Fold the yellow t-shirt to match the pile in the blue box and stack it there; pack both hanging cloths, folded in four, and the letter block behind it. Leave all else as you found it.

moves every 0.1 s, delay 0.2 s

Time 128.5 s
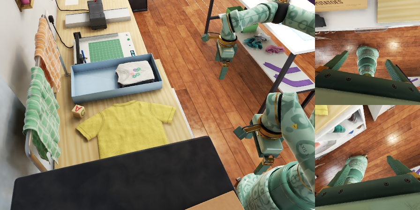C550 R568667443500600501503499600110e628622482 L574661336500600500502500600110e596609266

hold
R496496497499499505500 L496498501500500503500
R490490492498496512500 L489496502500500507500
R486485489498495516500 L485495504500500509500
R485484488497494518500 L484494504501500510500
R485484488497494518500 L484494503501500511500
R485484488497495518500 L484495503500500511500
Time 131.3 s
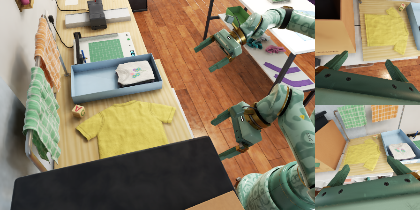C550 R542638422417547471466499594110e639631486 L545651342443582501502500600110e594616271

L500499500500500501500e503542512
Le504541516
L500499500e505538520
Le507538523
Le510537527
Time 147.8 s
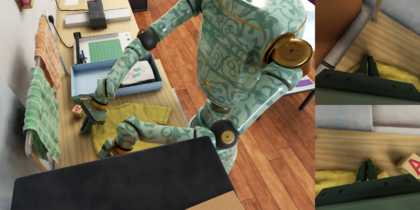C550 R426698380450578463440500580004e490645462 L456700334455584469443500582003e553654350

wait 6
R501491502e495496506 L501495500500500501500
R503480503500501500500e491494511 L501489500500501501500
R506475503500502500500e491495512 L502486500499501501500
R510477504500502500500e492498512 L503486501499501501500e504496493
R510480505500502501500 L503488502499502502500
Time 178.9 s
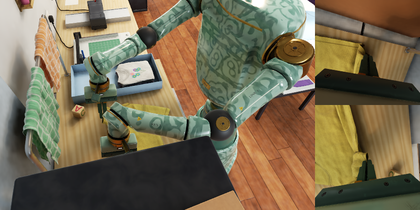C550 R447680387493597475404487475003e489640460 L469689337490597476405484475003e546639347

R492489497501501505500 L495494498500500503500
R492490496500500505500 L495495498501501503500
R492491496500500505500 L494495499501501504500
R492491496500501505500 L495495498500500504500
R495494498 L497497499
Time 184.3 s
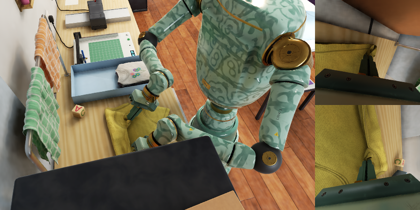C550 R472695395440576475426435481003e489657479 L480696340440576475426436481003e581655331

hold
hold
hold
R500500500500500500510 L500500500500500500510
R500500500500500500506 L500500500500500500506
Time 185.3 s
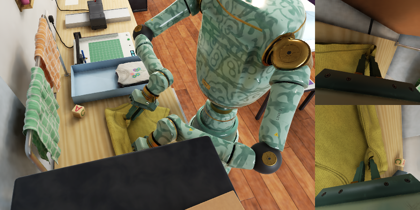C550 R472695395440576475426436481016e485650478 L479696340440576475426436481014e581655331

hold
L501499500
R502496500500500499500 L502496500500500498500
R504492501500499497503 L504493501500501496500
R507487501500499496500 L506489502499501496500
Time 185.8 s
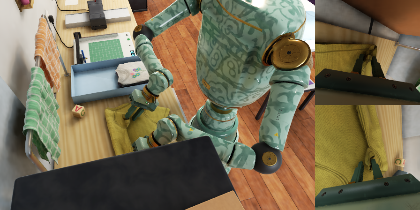C550 R472694395441577475425436481024e485650478 L480696340441577475425437481024e581655330

R509484501501500495500 L509485502499501495504
R511484501501500495500 L510484502499501495500
R512485501501500495503e497490498 L511486503499501495500
R512488501500501494500 L511490504498502494500
R513490502499502492503 L512492504498504492505
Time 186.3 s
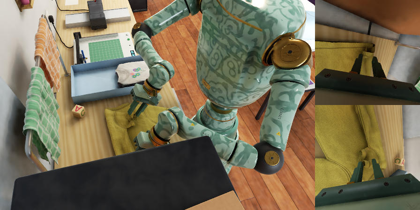C550 R477687396448582475420443479030e483646478 L484689342448581475420443483028e580651328

R514493502499502491500 L513494505497505491500
R515493502500502491500 L513494505497505490500
R516494502500502491500 L514495507497505490500
R517494502499503491505 L515495507497505491504
R518494502499503491500 L515495506497505491500
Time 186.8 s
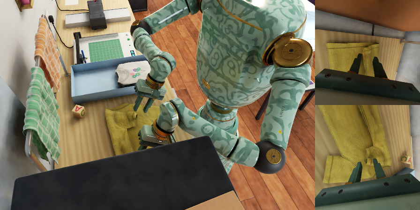C550 R484683397460588476412455483033e482644477 L490686344458587475411455492033e579648327

R518495502499502491500 L514496505497505491503
R518497502499502491500 L514498505498506491500
R517499502499503491500 L514499505498505491500
R517500502500503491500 L514500504497504491500
R518502502501503491503 L513501503497504491500
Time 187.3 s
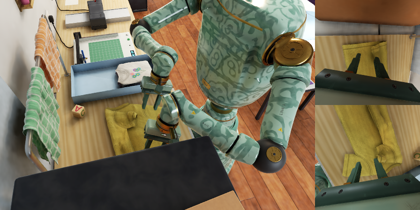C550 R494681398475594476405472489038e482643477 L499684347472592474404472504040e577643326

R518504501501504491500 L513504502498503491500
R518506502500504491500 L513506502498503491500
R517508502500504491500 L512507501498503492500
R517509502501504492500 L512508501498503492500
R518511502501504492500 L513509500498503491500
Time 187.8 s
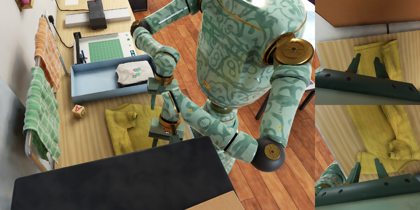C550 R504684399490597478401489495041e483644477 L506686349485595471401488512040e575641326

R517512502500504492500 L512510500498503492500
R511508501500502494500 L507506500499502495500
hold
hold
hold
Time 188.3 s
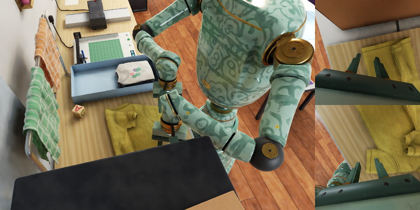C550 R510688399500598479400500500041e485648477 L510690348495595469401500516040e574641326

R501505502500504500500e502507502 L501505498
R502511504500508500497 L502510495
R503513505500509500500 L503511494
R502511504500509500500 L502510495500500500497
R502511503500509500500 L501510497
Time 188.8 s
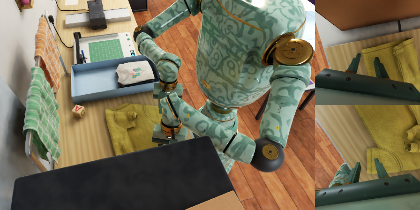C550 R511692400498598479400500509041e486651478 L511693347495595470401500516040e576643326

R502511503500509500500 L501509498
R501510502 L501509498
R500509501 L501508498
R500509500 L501508500
R501507500 L501507500
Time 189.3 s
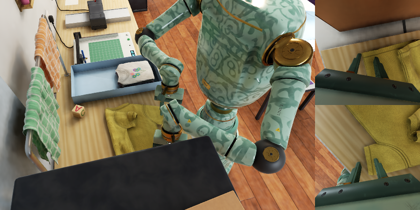C550 R511698401496598479402500521038e487654479 L512698345495595469401500516037e577645326

R501504500 L501504500
R501504500500500500500
hold
hold
R499504501500500499495 L499503500500500499495
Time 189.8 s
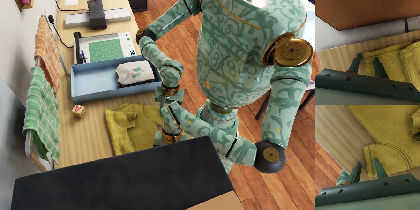C550 R511699401494598479402499521038e488655479 L512700345494595469401499516037e578647327

R497504501500500499489 L497502501500500499490
R496503501 L496502501
R496503501500500499495 L496502501500500499493
R495503501 L496502500
R496503501501500499493 L496502500500500500496
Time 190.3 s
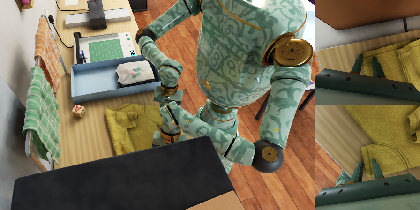C550 R510699402495598479402499521021e487655480 L510700345495595469401500516020e577647327

R496503501 L496502501
R496503501500500500496 L497502501500500500494
L497502501
R497503501500500500497 L498502500500500499497
R497503501 L498502500
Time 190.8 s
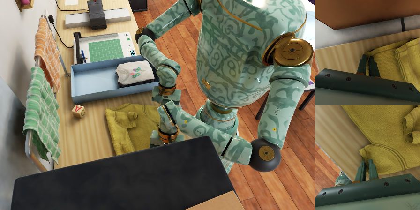C550 R509699402495598479402499521010e487655481 L509700346494595469401499516009e575647328

R498503501 L499502500500500500504
R498503501
hold
R498503501500500500495 L500502500500500500495
hold
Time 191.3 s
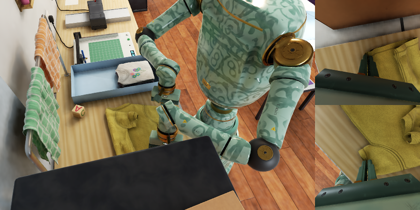C550 R508699402495598479402500521004e487655481 L508700346494595469401499516005e575647328

L499502500
hold
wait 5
R498494500502499500500 L500498500
R496486499502497499500 L499494500500499499500
R495481498502496499500 L499491499500498499500
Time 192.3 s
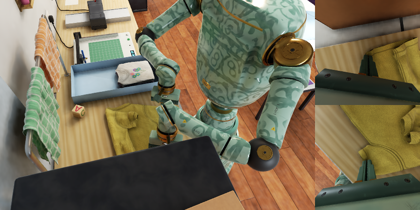C550 R508699402495598479402500521002e486654481 L508700346494595469401499516002e574647328

R494481499502496500500 L499490500500498500500
R493481498501496500500 L498490500
R492481497501496499500e496489496 L497491500500498500500
R489481497502494498500e497490496 L496492500500497499500
R487481496502492498500 L495492499500497497500
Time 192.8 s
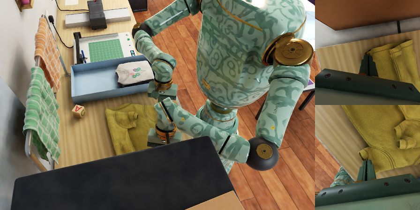C550 R504689401497598482401500514002e483646479 L507695346496595469401500514002e572644328

R483480495501491498500 L494492499500497497500
R481481494501491497500 L493492499500497497500
R479485494501491497500 L493494498499497497500
R478490494501491497500 L492496498499497497500
R477496494500491496500 L491498498499497496500
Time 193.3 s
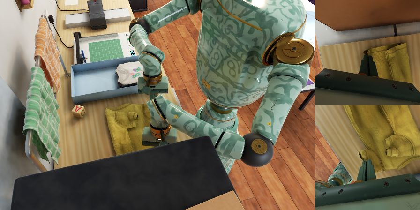C550 R495679398505599485400505498002e481640476 L503691345502595469400505508002e566640330

R476501494499491495500 L491500498499496496500
R476505494499491495500 L491501498499495496500
R476506493500491495500 L491501498498495496500
R477507493500491494500 L492502498498496496500
R480508494499492494500 L493503498498496496500
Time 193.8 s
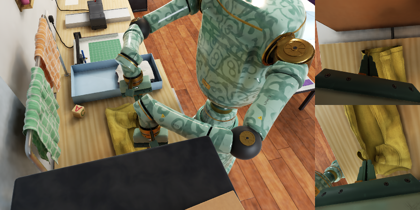C550 R482678395517598487403514481002e483639471 L498691344512594468401512500002e558637335

R484510496499493495500 L494503499499496495500e487494510
R487511497500494495500 L495503499500497495500e487493510
R489514497501494495500 L495504499501497496500
R490516496501494495500 L495506499500497496500
R492518497500495495500 L497507499500497496500
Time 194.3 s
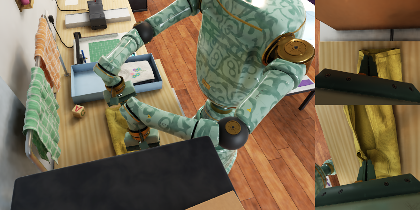C550 R473683393529595490408525468002e486638464 L495693343522592467402521493002e552635339

R494518498500495495500 L498507499500497496500
R497512500 L499504500
hold
hold
hold
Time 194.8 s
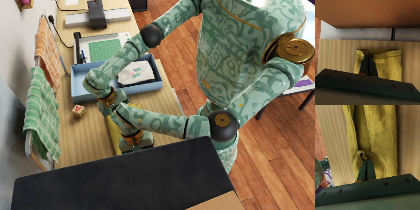C550 R470692391539592495415534460002e494633450 L493696342530590469405527488002e547636345

hold
R498500499499499502500 L498500499
R496500499497499504500 L496499499500499501500
R495500499496499505500 L494499499500498502500
R494500499496499504500 L494499499
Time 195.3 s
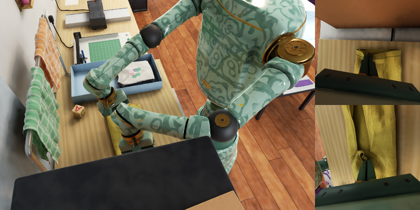C550 R469692391537593494414531459002e493634452 L492696342529590469404527488002e547636346

R495500499496499504500 L495499499500499502500
R495500499496499505500 L495499499499498502500
R497500500497499503500
L499500500
hold
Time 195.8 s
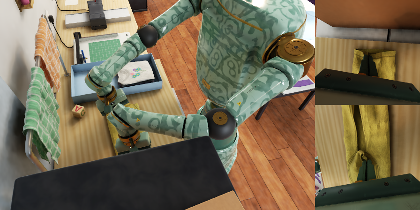C550 R466692390529595487412521456002e490638458 L489696341528591469404524485002e545636348

hold
hold
hold
hold
R501499500500500500510 L501499500500500500510
R501499500500500500506 L501499500500500500507
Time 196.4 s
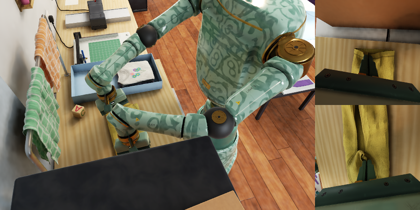C550 R466692390529595487413520456002e490638458 L489696341528591469404524485002e545636348

hold
hold
R500500500500500500508 L500500501500500500507
hold
R500499500500500500507 L501499500500500500507
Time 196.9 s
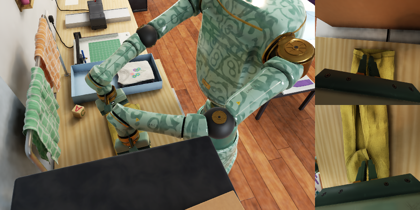C550 R466692390529595487413521456015e490638458 L489696341528591469404524485015e545636348

L501499500
hold
R500496500500500502500 L499496501500501501500
R499492500499501503500 L498492501500501503500
R499488501498502503500 L498487501500501503500
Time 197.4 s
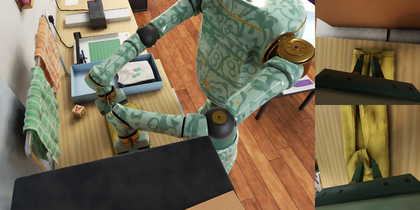C550 R466692390529595487413520456022e490638458 L489696341527591469404524485022e545636348

R499485502498502502503 L498484502500502503503
R498483502499501502500 L498485502500502503503
R498482501499502503500 L498487502499502503500
R499483503499507503500 L498490502500506503500
R499484507499513502504 L498493504501511504503
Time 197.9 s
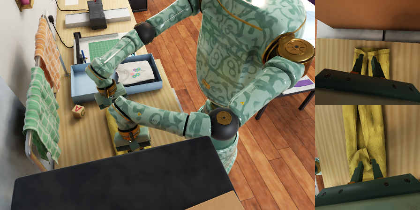C550 R464684391522596483410514459025e486637463 L488688342520592468402518489025e547632344

R498485511499515502500 L498494504502514504500
R498485515500515503503 L499495505502514503500
R498485518500515503500 L499496505501514503500
R498484521499515502503 L498496506501514504504
R498485524499515502500 L499496506501514504500
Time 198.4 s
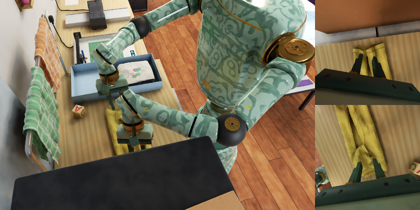C550 R463675397511597478402507484032e480637476 L486685344506594467401511513028e552634339

R498485525500515502500 L499496506502514503500
R497485526500515503500 L500497505502514503500
R497486527500515503505 L499498504501514504504
R497487527500515502500 L499499504501514504500
R497488526499514502504 L500499504502514503500
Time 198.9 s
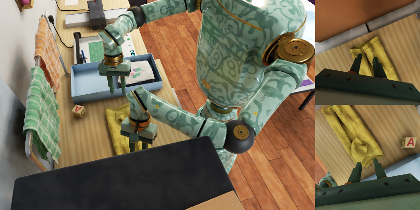C550 R462667411498597475401502513040e476634493 L485684347491595470408503539036e557636335

R497488525499512502500 L500499502500516503500
R498489525500510501504 L500500501499517502500
R498490526500509500500e500495523 L500500500498518502500
R497490527499509500504 L500501501498519502504
R497490527499509500500 L500501501498518502500
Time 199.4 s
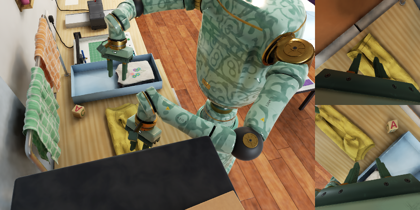C550 R460661425489596474406499535048e475630507 L485684348477594475425499566036e563640332

R497490527499509500504 L501502502498518502500
R498491528499509500500 L501503502498519502500
R497491529499509500504 L501503501499519503500
R497492530499509500500 L501503501499518503500
R497493529499508500500 L501503500498517502503
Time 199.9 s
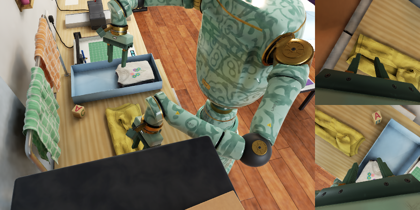C550 R458656440484595474414500551060e477626523 L485685348466592482453499588040e570643329

R498495518500505500500 L500502500498511501500
hold
R500500500
L501500500
hold
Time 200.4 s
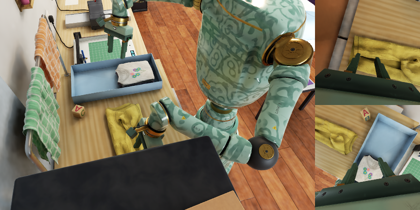C550 R457654448482595474418500558060e479624530 L485686348461591486468500595043e573644328

hold
hold
hold
Le501509504
Le501520510
L500499500e500526514
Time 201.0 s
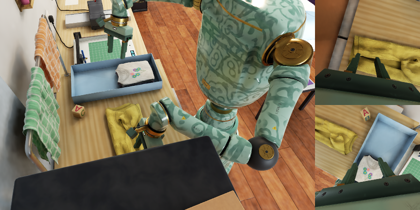C550 R457654448482595475418500558060e479624530 L485686348461591486468500595043e573646329

Le499527517
Le499527520
L500499500e498526522
Le497525523
Le498517516
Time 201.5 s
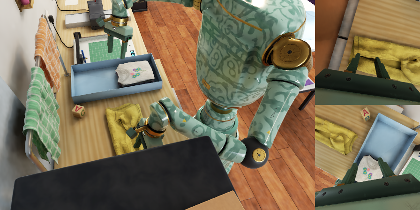C550 R457654448482595475418500558060e479624530 L485686348462591487468500595043e572660338

L500500500
hold
hold
hold
L503502494
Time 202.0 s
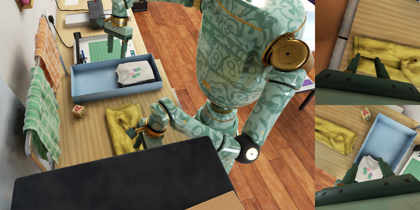C550 R457654448482595475418500558060e479624530 L485686348462591487468500595043e571664343

L505505487500501501500
L506507485
L506507487500501500503
L505507489500502500500
L504508490
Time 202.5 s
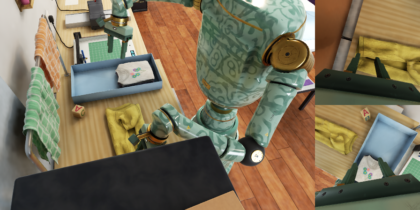C550 R457654448482595475418500558060e479624530 L487689343461591487469500595045e576664340

L503508493500501500500
L503509495
L502509496
L501509497
L500509499
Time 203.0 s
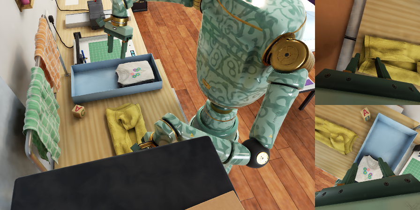C550 R457654448482595475418500558060e479624530 L489694339461591488471500596046e579666340

L500510500
L501511499
L501511499
hold
L501502500
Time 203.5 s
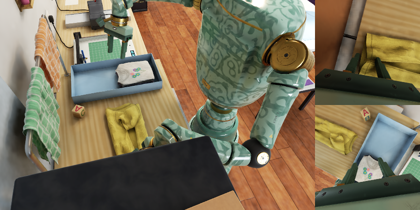C550 R457654448482595475418500558060e479624530 L489700338461591488471500596046e581667341

L500503500
hold
L500503500499501499495
L500502502
L500502504500500499489
L499503505
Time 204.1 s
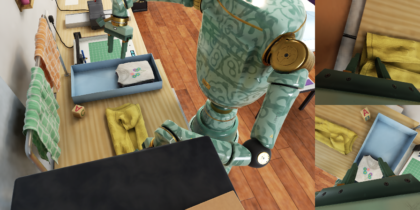C550 R457654448482595475418500558060e479624530 L489700338460591488471500596046e581667341

L499502505500500500493
L499502506
L499502505499500500494
L499502505
L499502504500500499495
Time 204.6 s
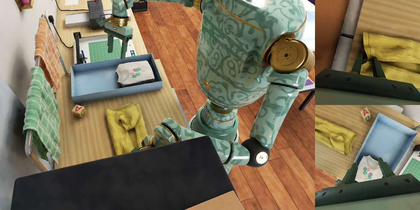C550 R457654448482595475418500558060e479624530 L488700341460591488471500596022e580668342

L499502504
L500502504500500500493
L500502504
L500503503500500499497
hold
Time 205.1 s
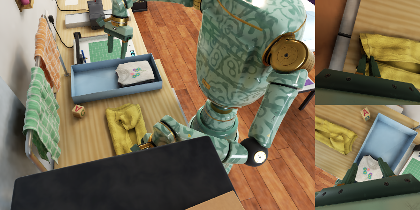C550 R457654448482595475418500558060e479624530 L488700343460591488471500596011e579668342

L500502502
hold
hold
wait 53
L499493503
L499484504499500500500
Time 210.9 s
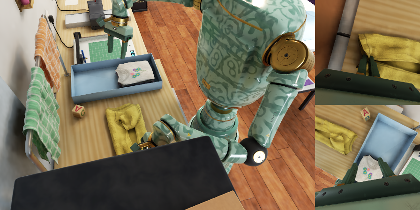C550 R457654448482595475418500558060e479624530 L488700343461591488471501596008e579668342

L498478505498500500500
L498478506498500499500
L498478507
L498480508499500499500
L497481509498500499500
